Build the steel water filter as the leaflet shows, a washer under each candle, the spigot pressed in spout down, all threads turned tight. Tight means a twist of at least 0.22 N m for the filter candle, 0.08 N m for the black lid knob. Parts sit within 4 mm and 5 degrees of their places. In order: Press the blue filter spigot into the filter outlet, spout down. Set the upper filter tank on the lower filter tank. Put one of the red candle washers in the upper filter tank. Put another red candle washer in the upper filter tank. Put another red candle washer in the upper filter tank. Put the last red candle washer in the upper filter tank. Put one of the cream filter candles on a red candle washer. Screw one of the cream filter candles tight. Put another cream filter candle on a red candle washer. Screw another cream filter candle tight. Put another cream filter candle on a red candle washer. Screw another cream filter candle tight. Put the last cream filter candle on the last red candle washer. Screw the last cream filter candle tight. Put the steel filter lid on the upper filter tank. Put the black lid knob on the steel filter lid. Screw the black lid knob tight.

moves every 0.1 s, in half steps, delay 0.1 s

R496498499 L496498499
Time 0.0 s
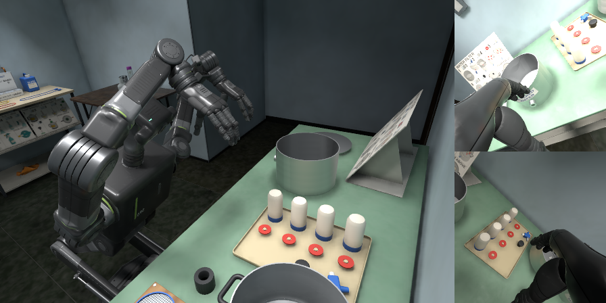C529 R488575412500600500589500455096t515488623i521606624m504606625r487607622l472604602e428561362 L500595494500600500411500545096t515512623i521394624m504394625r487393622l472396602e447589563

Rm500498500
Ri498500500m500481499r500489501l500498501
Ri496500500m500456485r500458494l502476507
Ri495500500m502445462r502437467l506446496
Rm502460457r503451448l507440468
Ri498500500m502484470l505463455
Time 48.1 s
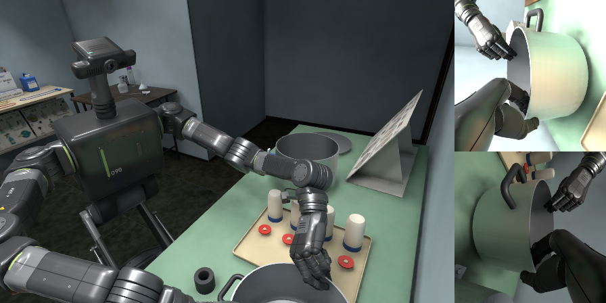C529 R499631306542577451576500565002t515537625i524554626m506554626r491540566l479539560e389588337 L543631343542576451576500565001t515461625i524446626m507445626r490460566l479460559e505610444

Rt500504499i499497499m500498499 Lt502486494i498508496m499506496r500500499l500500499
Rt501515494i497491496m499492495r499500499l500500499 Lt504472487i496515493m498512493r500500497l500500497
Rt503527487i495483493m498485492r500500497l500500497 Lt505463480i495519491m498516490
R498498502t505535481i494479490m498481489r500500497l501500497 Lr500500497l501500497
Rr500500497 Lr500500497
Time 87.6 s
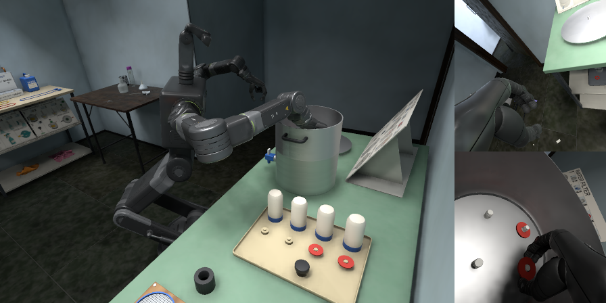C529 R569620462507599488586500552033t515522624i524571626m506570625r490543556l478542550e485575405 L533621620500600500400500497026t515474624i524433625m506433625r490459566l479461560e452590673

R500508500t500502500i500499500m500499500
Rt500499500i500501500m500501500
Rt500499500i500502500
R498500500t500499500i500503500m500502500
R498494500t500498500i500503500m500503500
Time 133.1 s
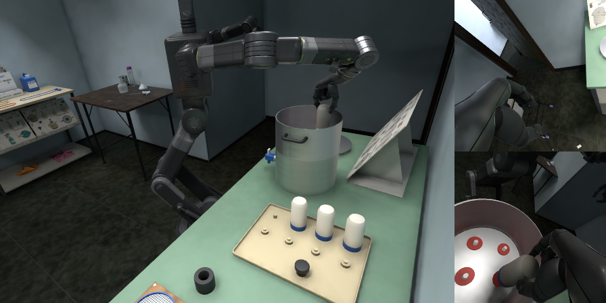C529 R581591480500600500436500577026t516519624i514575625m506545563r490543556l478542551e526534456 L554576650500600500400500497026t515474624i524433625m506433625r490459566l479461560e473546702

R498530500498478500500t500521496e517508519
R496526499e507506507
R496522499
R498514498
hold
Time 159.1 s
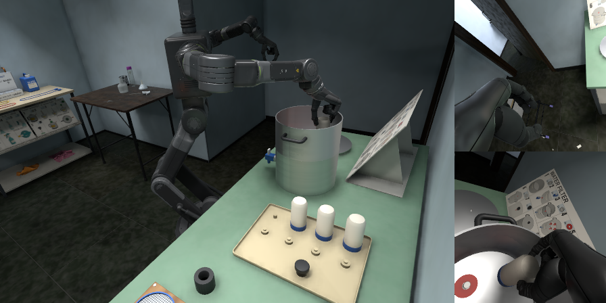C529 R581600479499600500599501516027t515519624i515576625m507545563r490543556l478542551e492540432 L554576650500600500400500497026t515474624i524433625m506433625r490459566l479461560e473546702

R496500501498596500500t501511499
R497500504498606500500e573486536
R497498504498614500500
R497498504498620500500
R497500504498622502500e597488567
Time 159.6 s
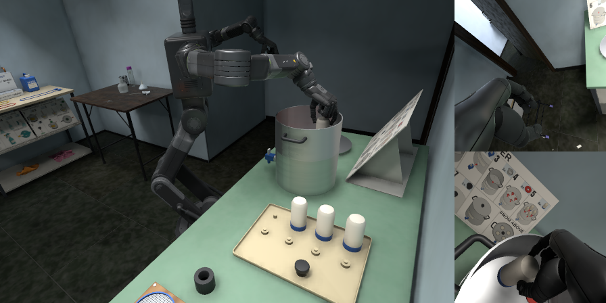C529 R580600479500600501575501434027t515518624i515575625m507545563r490543556l478542551e509537440 L554576650500600500400500497026t515474624i524433625m506433625r490459566l479461560e473546702

R497500504498614502500
R497498504498584502500
R498498502498550502500
R498498502500524500500
hold
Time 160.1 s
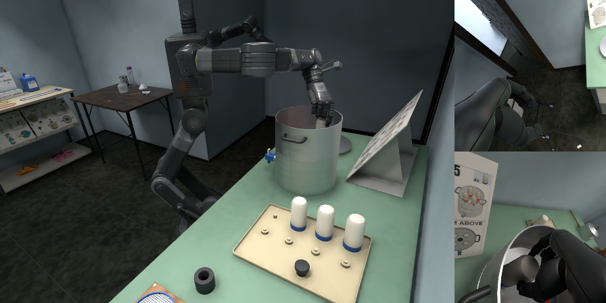C529 R580600479500600500513500401027t515518624i515575625m507545563r490543556l478542551e522537451 L555576650500600500400500497026t515474624i524433625m506433625r490459566l479461560e473546702

hold
hold
hold
R498500502500506500500t503522495i503475494m500500501r500500501l501499501
R498500502500516500500t504535489i505463487
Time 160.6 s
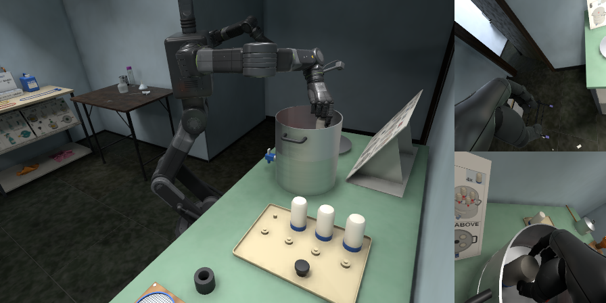C529 R580600479501600500511500401027t515518624i515575625m507545563r490543556l478542551e522537451 L554576650500600500400500497026t515474624i524433625m506433625r490459566l479461560e473546702

R498502502500524500500t505536488i505462486
R498502502500526502500t504537487i506461485r500501500
R498502502500526502500m500500499r500501499l500501499
R498502502500526500500i506461486
R498502502500526500500
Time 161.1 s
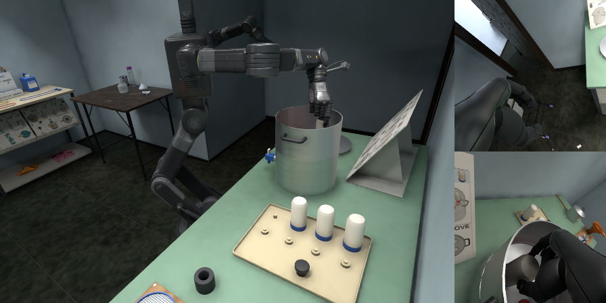C529 R580600480500600500491500400025t514520624i517575625m507545563r490543556l478542551e525539454 L554576650500600500400500497026t515474624i524433625m506433625r490459566l479461560e473546702

R498502500500526500500
R500504500500526500500
R498502500500526500500t508536488i502460485
R498502502502526500500
R496502501502528500500
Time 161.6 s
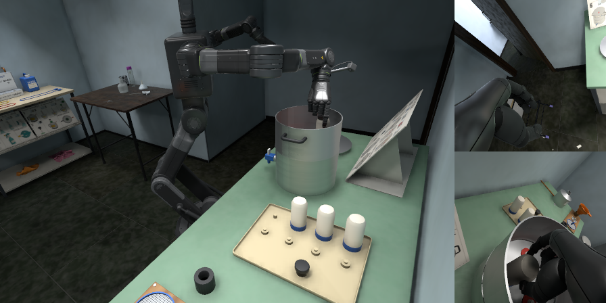C529 R580600480501600500469500405025t513520624i515575625m507545563r490543556l478542551e528540457 L554576650500600500400500497026t515474624i524433625m506433625r490459566l479461560e473546702

R496502501500528500500t507536487i507461486
R496502501500526502500
R498498500500500500500
hold
hold
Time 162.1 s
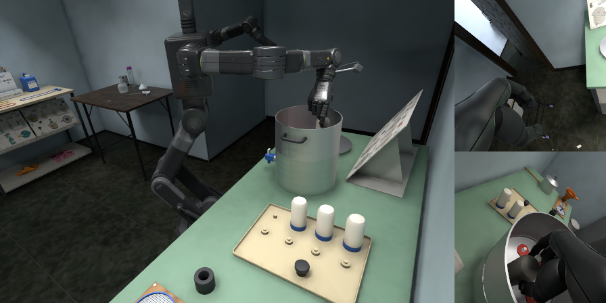C529 R581600480501600500458500409025t513520624i515575625m507545563r490543556l478542551e529541458 L555576650500600500400500497026t515474624i524433625m506433625r490459566l479461560e473546702

R498498500
hold
hold
R498500500500508500500
R498500500500518500500
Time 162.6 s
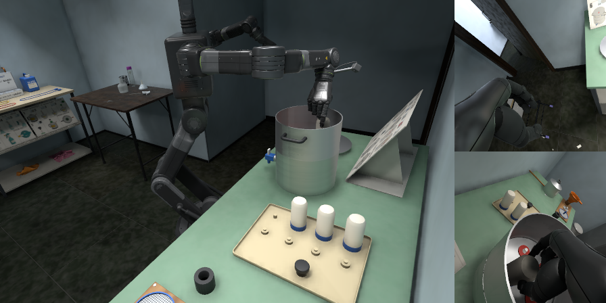C529 R581600480501600500459500409025t514520624i515575625m507545563r490543556l478542551e529541458 L554576650500600500400500497026t515474624i524433625m506433625r490459566l479461560e473546702

R498502500500524500500
R496502499500526500500
R498498500500494500500t511537487
hold
hold
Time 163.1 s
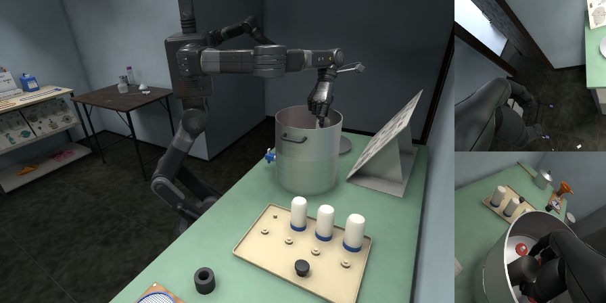C529 R581600480501600499453500412025t513520624i515575625m507545563r490543556l478542551e529540459 L555576650500600500400500497026t515474624i524433625m506433625r490459566l479461560e473546702

hold
hold
Rt506523495i502476494
Rt501504500i500496500
Rt500499500i500501500
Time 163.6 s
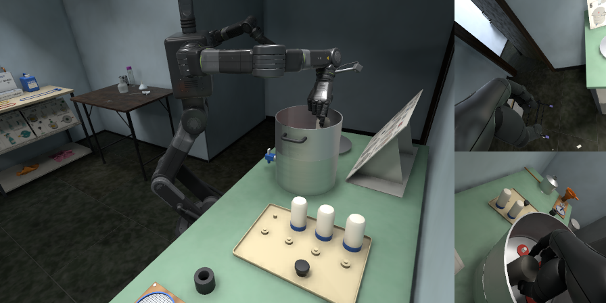C529 R581600480501600500454500411026t513519624i515575625m507545563r490543556l478542551e529540459 L554576650500600500400500497026t515474624i524433625m506433625r490459566l479461560e473546702

Rt500499500i500501500
Rt501499500i500501500
Rt501498500i500502500
R498498498t501492500i500507500m500499503r500498502l500499502
Rt501493500i500508500m500499507r500499504l500499503
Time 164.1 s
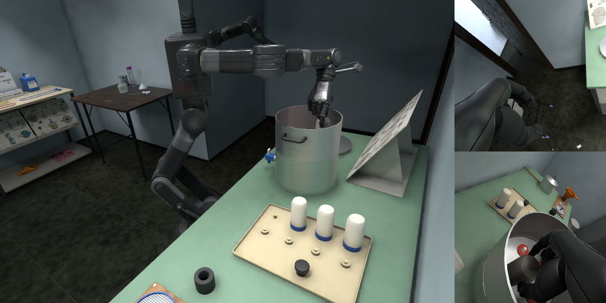C529 R581600480501600500454500411031t514516624i515579626m507545563r490543556l478542551e529540459 L554576650500600500400500497026t515474624i524433625m506433625r490459566l479461560e473546702

Rt501496500i500504500m500499508r500497504l501498506
Ri500499500m500500506r500499506l500499503
Rt501501500m500500505r500500504
R498498500r500500504l500500502
Re502488502 Le500502500
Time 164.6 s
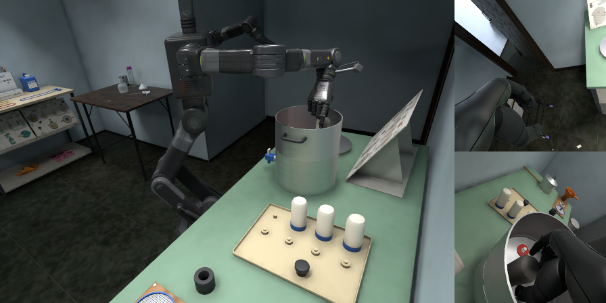C529 R581600480501600500454500411037t515511624i515583626m507543573r490541563l478540556e529540459 L554576650500600500400500497026t515474624i524433625m506433625r490459566l479461560e473546702

Rr500500502
R498492500l500500501e501480504
R498484500r500500501e501478504
R498468498500490500500l501500501e496468499
R498454498500468500500e485450492
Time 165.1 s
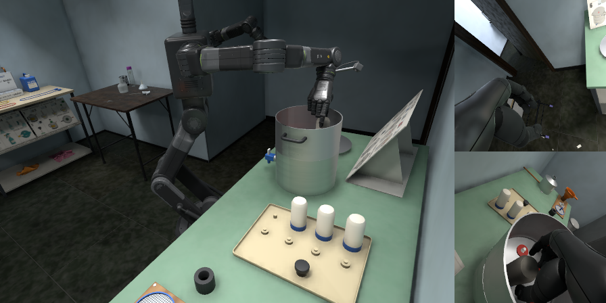C529 R581598480501600500454500411037t515511624i515583626m507543574r490541566l478540558e529535460 L554576650500600500400500497026t515474624i524433625m506433625r490459566l479461560e473546702

R498446498500448500500t500497500i500503500e474430486
R496446499500438500500l500499501e468432483
R494450497500440500500e463448476
R493462491500454500500
R488474474500464500500
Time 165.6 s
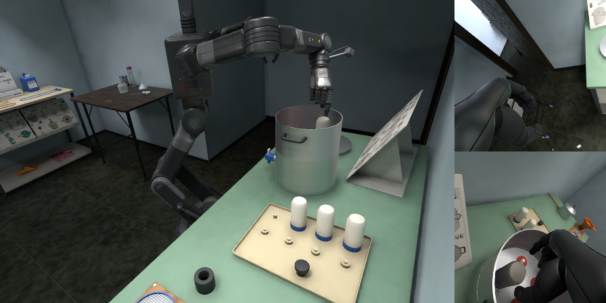C529 R580586480501600500497500400041t515509624i515585626m507543574r490540566l479539559e522522455 L554576650500600500400500497026t515474624i524433625m506433625r490459566l479461560e473546702

R474488445500460500500
R460494419500448500500
R447500397500436500500
R440502388500430500500
R437504385500428500500
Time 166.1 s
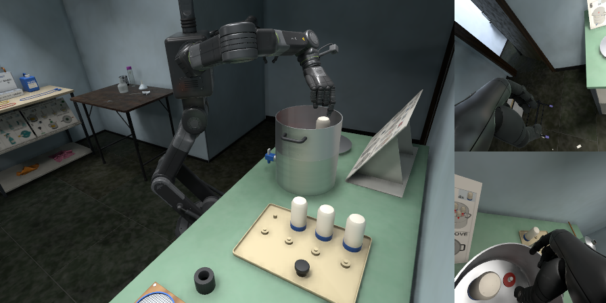C529 R572584462501600500540500408041t515509624i515585626m507543574r490540566l479539560e495529434 L554576650500600500400500497026t515474624i524433625m506433625r490459566l479461560e473546702

R440506388500430500500
R445510394498434500500
R453518410498442500500
R466522434498456500500
R475532450498466502500
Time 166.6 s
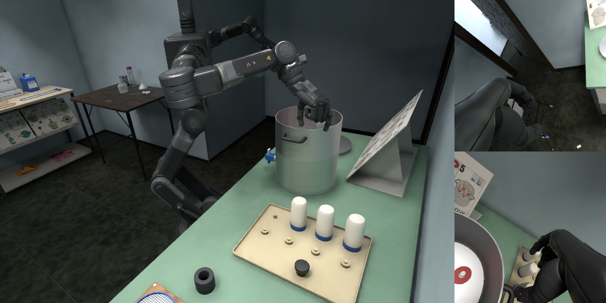C529 R558587437501600501582500443041t515509624i515585626m507543574r490540566l479539560e461550427 L554576650500600500400500497026t515474624i524433625m506433625r490459566l479461560e473546702

R479548452498468502500e448544508
R474568445500466500500e450540511
R471588439500462500500e450538512
R467600436500460500500e458528512
R467604436500458500500e470520510
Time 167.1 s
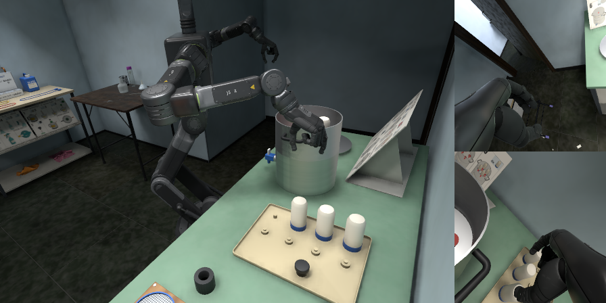C529 R552603423500600500596500470041t515509624i515585626m507543574r490540566l479539560e450559430 L554576650500600500400500497026t515474624i524433625m506433625r490459566l479461560e473546702

R471596441500462500500e485512506
R477578452498470500500e500508502
R485554467498478498500
R492526485
hold
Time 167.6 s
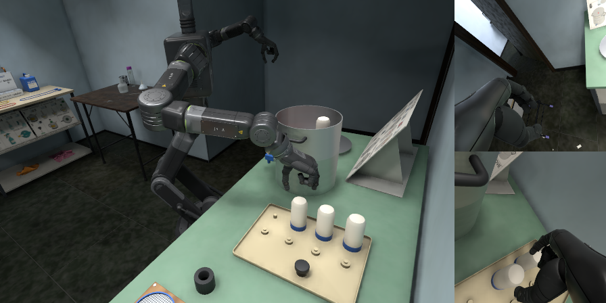C529 R545623411500600500600500497041t515508624i515585626m507543574r490540566l479539560e448561431 L554576649500600500400500497026t515474624i524433625m506433625r490459566l479461560e473546702

hold
R502498502
hold
hold
R503500505500500502500
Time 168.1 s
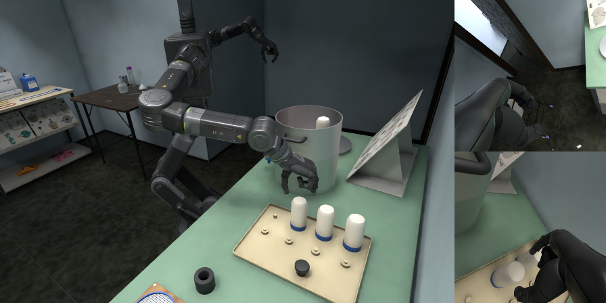C529 R545623411500600500600500497041t515508624i515585626m507543574r490540566l479539560e448561431 L554576650500600500400500497026t515474624i524433625m506433625r490459566l479461560e473546702

hold
R503498505
hold
hold
R502520500
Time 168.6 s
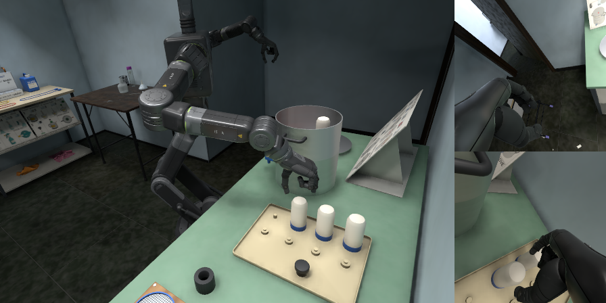C529 R546624411500600500600500497041t515508624i515585626m507543574r490540566l479539560e448561430 L554576650500600500400500497026t515474624i524433625m506433625r490459566l479461560e473546702

R502540498500498500500e513482494
R502544498e515472492
R502538500e517472493
R502534502500500498500e519474493
R502530502e519480495
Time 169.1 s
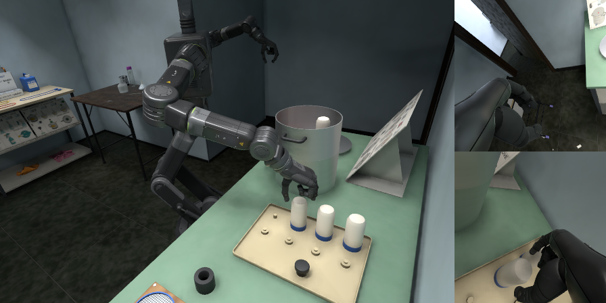C529 R546632411500600500600500498041t515508624i515585626m507543574r490540566l479539560e453556429 L554576649500600500400500497026t515474624i524433625m506433625r490459566l479461560e473546702

R500520500e515488496
hold
hold
Rt500503500i500499500
Rt500505500i500496500
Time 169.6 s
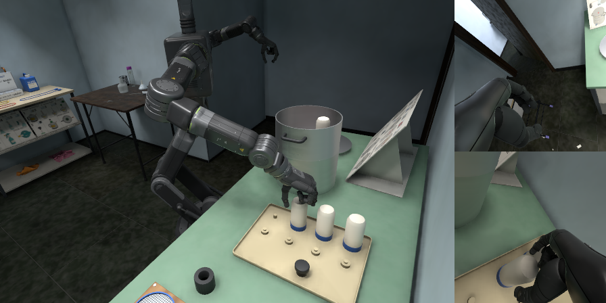C529 R546636411500600500600500498041t515509624i515585626m507543574r490540566l479539560e455554428 L554576649500600500400500497026t515474624i524433625m506433625r490459566l479461560e473546702

Rt500505500
Rt500504500i500496500
Rt500503500i500496500
Rt500503500i500495500
Rt500503500i500495500
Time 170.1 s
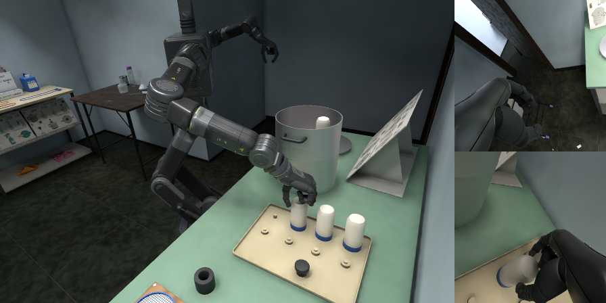C529 R546636411500600500600500498032t515515624i515579626m507543574r490540566l479539560e455554428 L554576650500600500400500497026t515474624i524433625m506433625r490459566l479461560e473546702

Rt500504500i500494500
Rt500504500i500494500
Rt500503500i500495499
Rt501511498i501488497m500500498r500500498l500500498
Rt501519496i502481495m500500497r500500497l501500497
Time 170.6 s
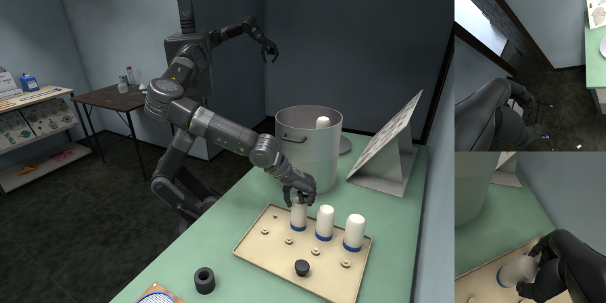C529 R546636411501600500600499498028t515516625i515575626m507543574r490540566l479539559e455554428 L554576650500600500400500497026t515474624i524433625m506433625r490459566l479461560e473546702

Rt502521496i503481496m500500497
Rt502521496i503480496m500500497r500500497l501501497e504492499
Rt501521496m500500497r500500497
Rm500500497l500500498
R502500502m500500497r500500497l500500498e504492499
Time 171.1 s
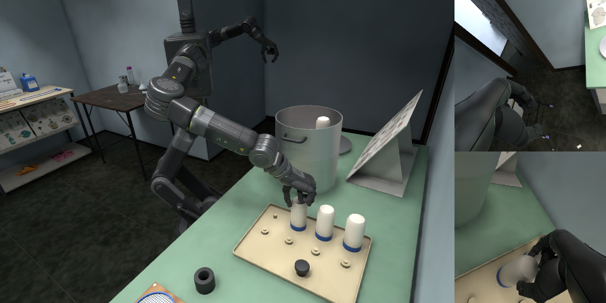C529 R546636411500600500600500498026t515518624i516574625m507543569r490540561l479540555e455553428 L554576649500600500400500497026t515474624i524433625m506433625r490459566l479461560e473546702

Re509490497
Ri502479495m500500497r500501497l500501498
hold
hold
R502474502t503521496m500501498r499501499l500501499
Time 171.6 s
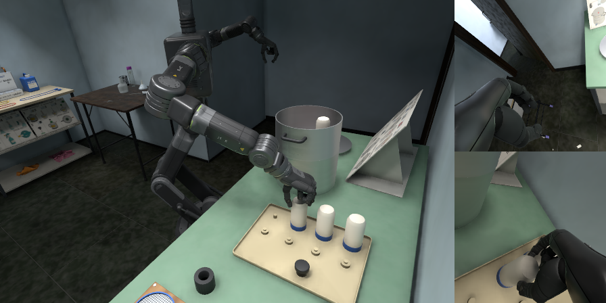C529 R546636411501600500600499498026t514518624i516574625m507544565r491541558l479541552e456551428 L554576650500600500400500497026t515474624i524433625m506433625r490459566l479461560e473546702

R501450506500496500500e480494501
R506426513500492500500e475494502
R509416520500488500500m500501499r500501499
R516398529500484500500
R517388535500478500500
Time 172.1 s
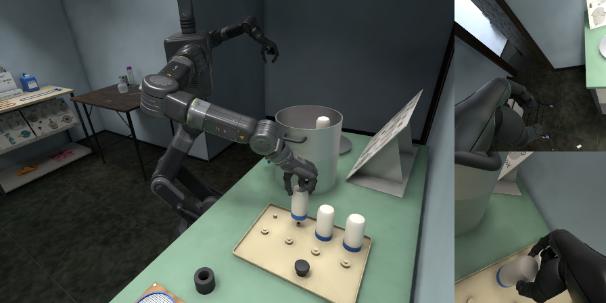C529 R547622413501600500600499504027t516518624i516574625m507545563r490542556l478542551e451551428 L554576649500600500400500497026t515474624i524433625m506433625r490459566l479461560e473546702

R518382539500474502500
R520382542500474502500
R522380544500472500500e521500497
R520382543500472500500
R521380546500472500500
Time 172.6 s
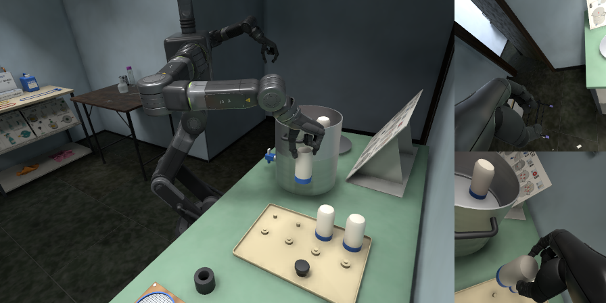C529 R551593423501600500597500526027t516518625i516574625m507545562r490542556l478542551e453550428 L554576650500600500400500497026t515474624i524433625m506433625r490459566l479461560e473546702

R523386546500470502500
R523402548502470500500
R523422548502470500500
R521446546500472500500
R521462548500470502500
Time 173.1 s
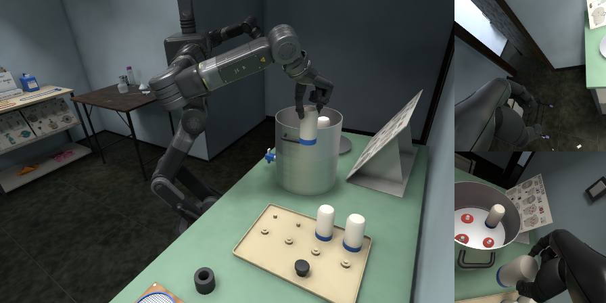C529 R556569434501600500587499549027t516518625i516574625m507545562r490542556l478542551e465545427 L554576650500600500400500497026t515474624i524433625m506433625r490459566l479461560e473546702

R527472561500460502500
R536478580500448500500
R544484594500440500500
R544490596500438500500e584466517
R536494580500448500500e570466519
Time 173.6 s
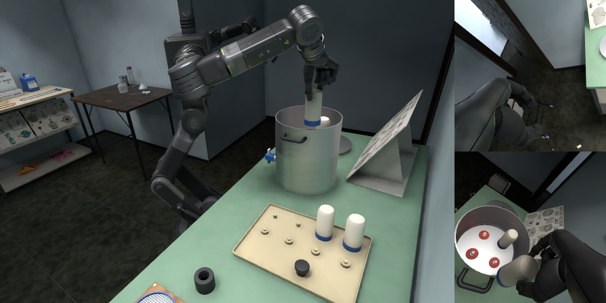C529 R564564452500600499560500580027t516518625i516574625m507545562r490542556l478542551e482538429 L554576649500600500400500497026t515474624i524433625m506433625r490459566l479461560e473546702

R527496561500462500500e554476516
R513498532500478500500
R502498512
hold
hold
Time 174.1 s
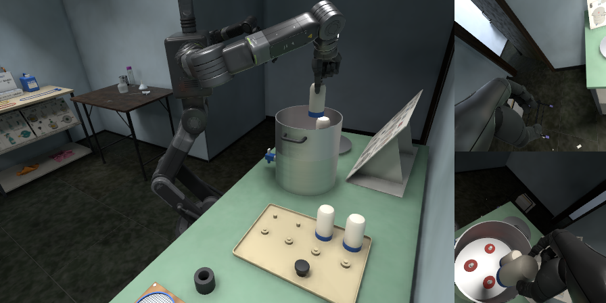C529 R569563463500600499539501592027t516518625i516574625m507545562r490542556l478542551e489535431 L554576650500600500400500497026t515474624i524433625m506433625r490459566l479461560e473546702

hold
hold
hold
hold
R498496500t501521495r500501499
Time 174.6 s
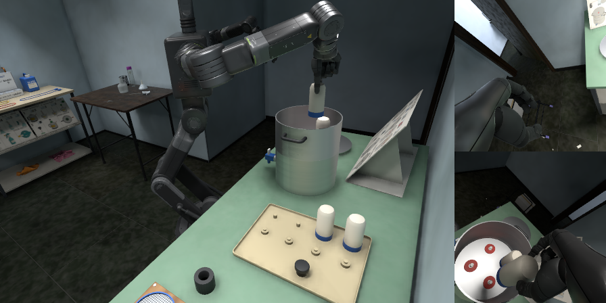C529 R569563463500600499539500592027t516518625i516574625m507545562r490542556l478542551e489535431 L554576650500600500400500497026t515474624i524433625m506433625r490459566l479461560e473546702

hold
hold
hold
R502516500500480500500
R502534500502458500500
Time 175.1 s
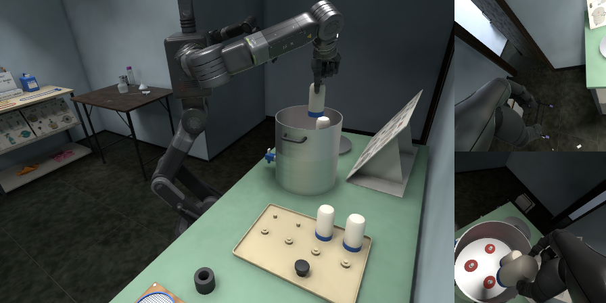C529 R569563462500600499538500592027t516518624i516574625m507545562r490543556l478542551e490535432 L554576650500600500400500497026t515474624i524433625m506433625r490459566l479461560e473546702

R502546500502442500500
R502548500500436500500
R502550502500432500500
R500550502500432500500e557502527
R498546502500430500500e556504529
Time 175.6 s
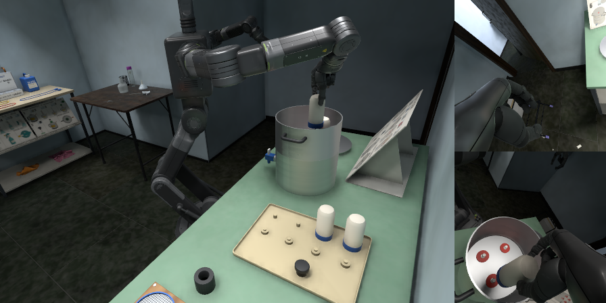C529 R569576462500600501487499599027t516518624i516574625m507545562r490543556l478542551e502537437 L554576650500600500400500497026t515474624i524433625m506433625r490459566l479461560e473546702

R498544502498430500500e556506531
R497540504498432500500e552508530
R498536502500432500500e546506531
R498534502500430500500e542506531
R498532502498432500500e538508528
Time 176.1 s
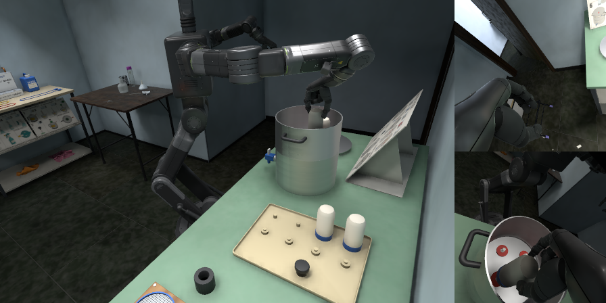C529 R569587463500600501433499575027t516518624i516574625m507545562r490543556l478542551e514538444 L554576650500600500400500497026t515474624i524433625m506433625r490459566l479461560e473546702

R498530502498436500500e529502525
R496528499500444500500e523496520
R496526499500462500500e516498513
R498524502500482500500e509502507
R498526500e506508503
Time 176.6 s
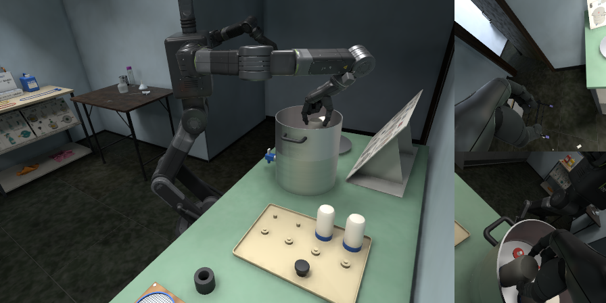C529 R569595463500600500407500538027t516518624i516574625m507545562r490543556l478542551e519539448 L554576650500600500400500497026t515474624i524433625m506433625r490459566l479461560e473546702

R498524500e504508503
R498514500
hold
hold
R500498500500546500500t501519496i502481496
